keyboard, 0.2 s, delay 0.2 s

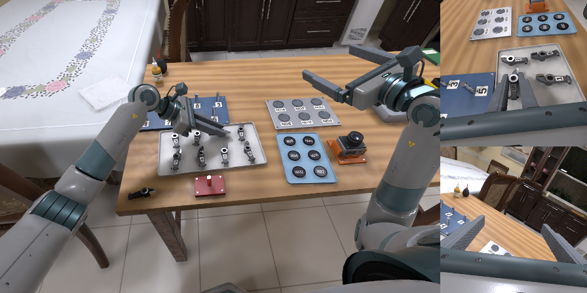R 280 291 522, -35 19 92, 87 -28 39, 128. L 0 522 510, 78 61 15, 18 0 -98, 21. Camera 557, 0 77 64, 100 0 0

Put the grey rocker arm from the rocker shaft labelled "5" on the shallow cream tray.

L> x21
